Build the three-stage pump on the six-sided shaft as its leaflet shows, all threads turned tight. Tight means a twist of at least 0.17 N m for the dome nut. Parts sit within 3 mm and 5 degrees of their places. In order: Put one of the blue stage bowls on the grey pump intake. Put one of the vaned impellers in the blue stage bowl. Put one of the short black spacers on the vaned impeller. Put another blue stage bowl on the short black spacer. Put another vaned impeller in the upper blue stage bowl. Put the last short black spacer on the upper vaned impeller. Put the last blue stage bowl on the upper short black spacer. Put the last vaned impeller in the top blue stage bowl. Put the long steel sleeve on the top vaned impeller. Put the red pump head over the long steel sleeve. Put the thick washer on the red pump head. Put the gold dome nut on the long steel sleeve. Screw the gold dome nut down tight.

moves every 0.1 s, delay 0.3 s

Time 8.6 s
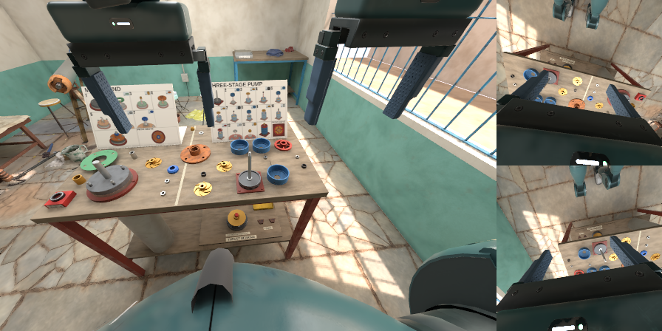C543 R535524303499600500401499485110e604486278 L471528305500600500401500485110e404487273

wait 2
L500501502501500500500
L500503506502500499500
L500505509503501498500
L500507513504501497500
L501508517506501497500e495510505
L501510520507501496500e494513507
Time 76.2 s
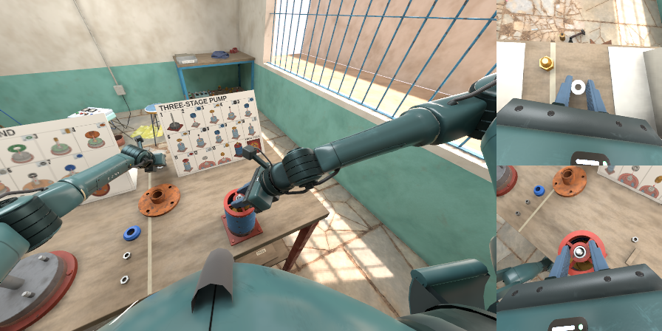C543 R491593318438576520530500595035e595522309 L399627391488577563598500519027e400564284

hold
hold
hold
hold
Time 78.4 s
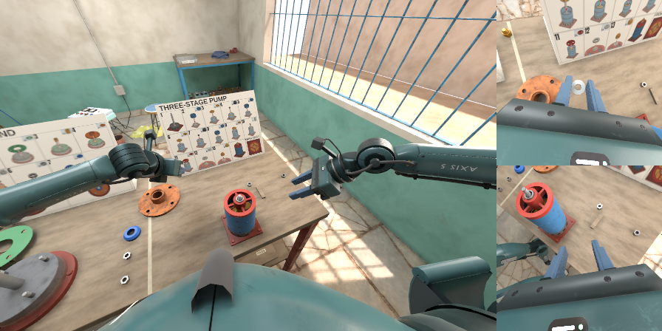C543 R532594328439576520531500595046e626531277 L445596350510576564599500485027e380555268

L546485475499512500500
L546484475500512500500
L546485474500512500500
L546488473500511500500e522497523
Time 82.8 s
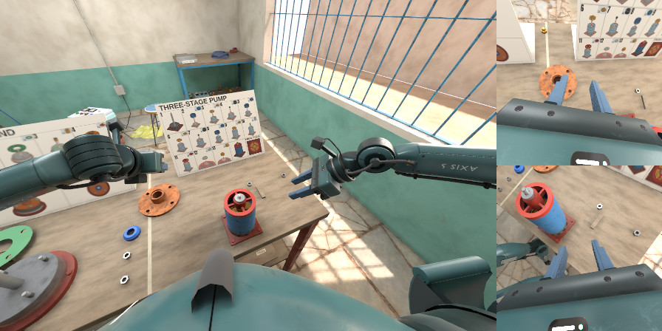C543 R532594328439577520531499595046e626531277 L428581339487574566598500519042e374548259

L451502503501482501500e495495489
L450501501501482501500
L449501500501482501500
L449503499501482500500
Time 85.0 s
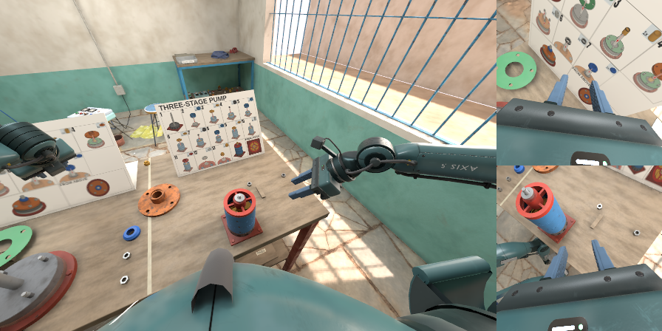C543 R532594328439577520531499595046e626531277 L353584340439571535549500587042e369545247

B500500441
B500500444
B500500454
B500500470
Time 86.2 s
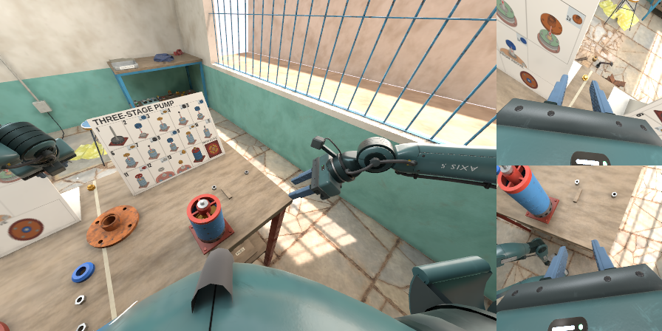C543 R532594328439577520531499595046e626531277 L353584340439571535549500587042e369545247

L506536515
L502543519
L495544522
L484537523
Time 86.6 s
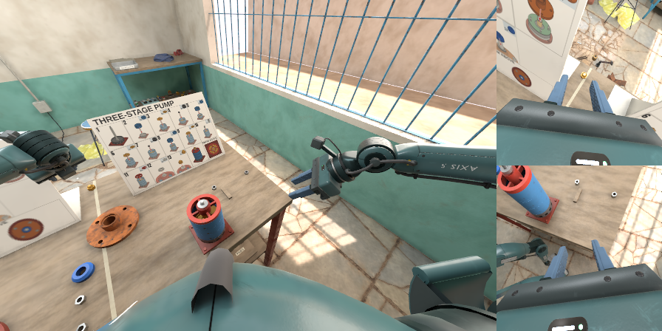C543 R532594328439577520531499595046e626531277 L355595344439571534549500587042e371549252

L477527522501500501500
L478517516
L485508509
L492502504
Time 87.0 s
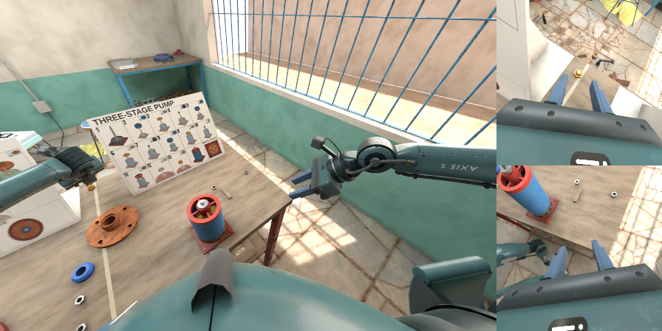C543 R532594328439577520531499595046e626531277 L349611353438571534549500587042e376556261

hold
hold
hold
L497505502
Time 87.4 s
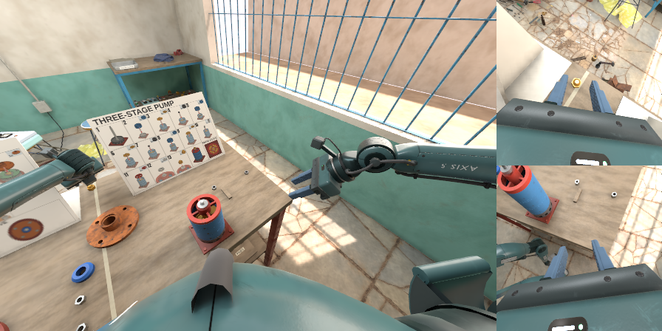C543 R532594328439577520531499595046e626531277 L345613356438570535549500587042e378557263

L493512504
L491521505
L491525505
L494523503
L497517502
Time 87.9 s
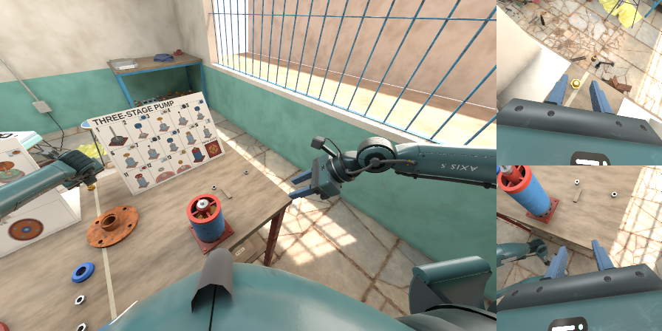C543 R532594328439577520531499595046e626531277 L343618357438570535549500587042e380559266

L499509500
L500503500
hold
L500500500500500500470
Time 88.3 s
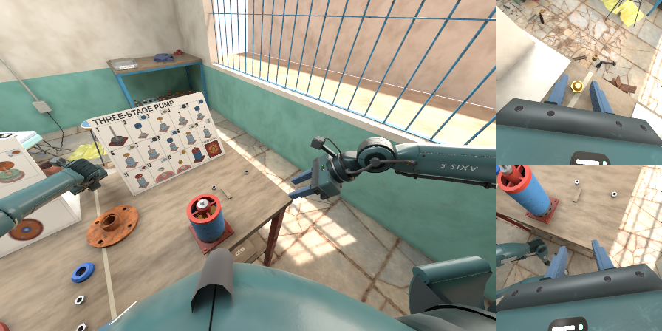C543 R532594328439577520531499595046e626531277 L341626358438571535549500587042e383563268

hold
hold
hold
hold
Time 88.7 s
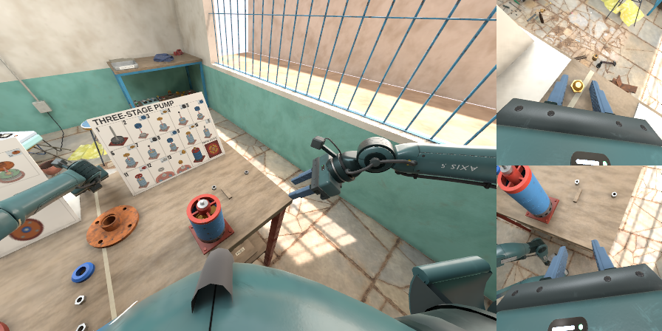C543 R532594328439577520531499595046e626531277 L341626358438570535549500587033e383563268

hold
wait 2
L500493500
L503485498
L513476493
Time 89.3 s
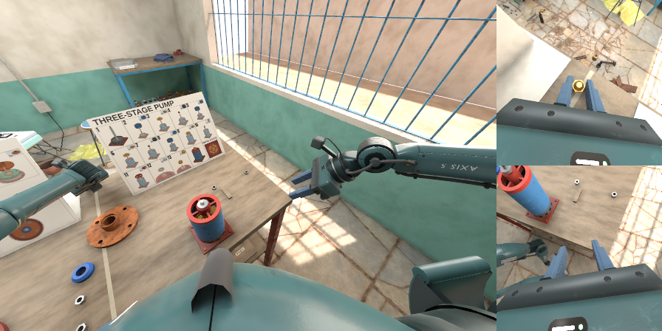C543 R532594328439577520531499595046e626531277 L341626358438571535549500587024e383563268

L524472487e483484483
L534471483
L541475482499502500500
L542480487499508500500
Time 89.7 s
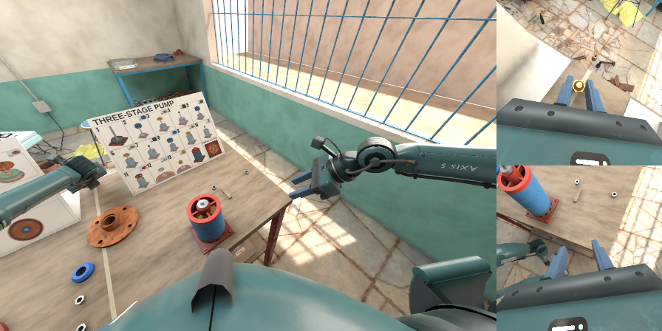C543 R532594328439577520531499595046e626531277 L347617355438570535549500587024e378558263

L539485492499514499500
L537488495500518499500
L537490496500519500500
L536491497500519500500
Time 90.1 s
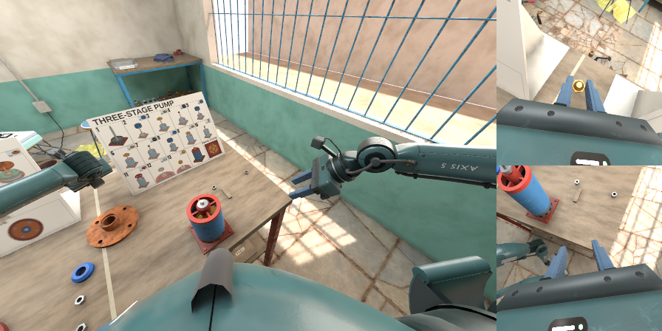C543 R532593328439577520531499595046e626531277 L364607349442571541558500581024e373554256

L535491498500518500500
L533491497500518499500
L532492496500519499500
L531492495500519500500
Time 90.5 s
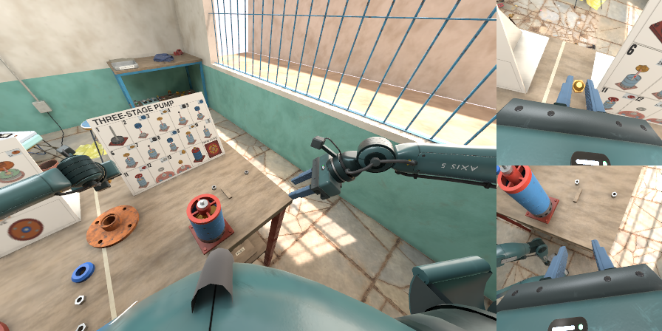C543 R532593328439577520531499595046e626531277 L379603348456570556579500562024e371552250

L530492494500518500500
L529491494500518500500
L528491493500519500500e497490492
L528492492500519500500
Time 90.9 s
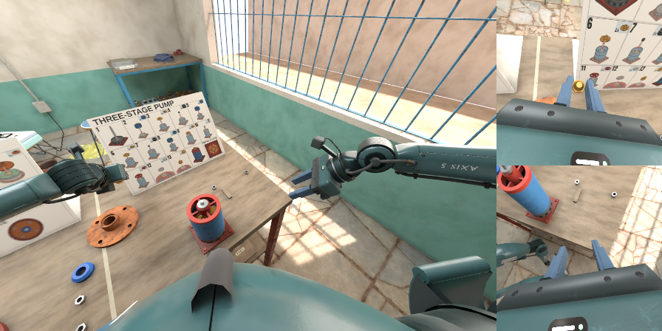C543 R532593328439577520531499595046e626531277 L393599346473570566593500537024e369550245

L528492491500518499500
L527492490499518499500
L527492489499518500500
L527492488500518500500
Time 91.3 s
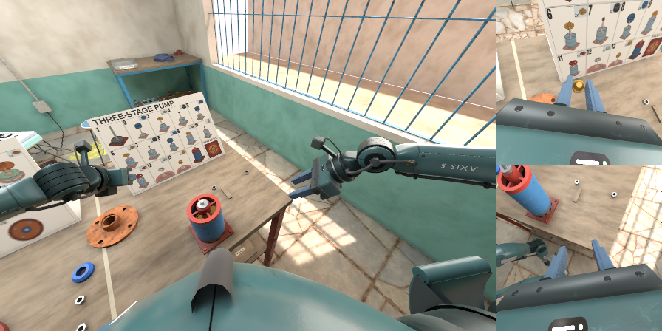C543 R532594328439577520531499595046e626531277 L405596342493570571599500510024e367546241

L526492487500519500500
L526491487500519500500
L526491486500518499500
L526492486500518499500
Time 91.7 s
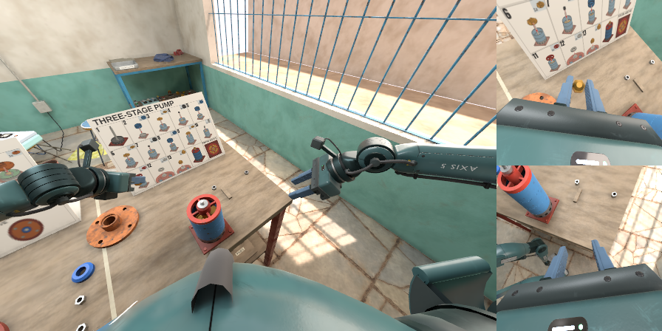C543 R532594328439577520531499595046e626531277 L417592337512571569598500482024e366544238

L526492485500519500500
L526491485500519500500
L527491485500518500500
L528492484500518500500
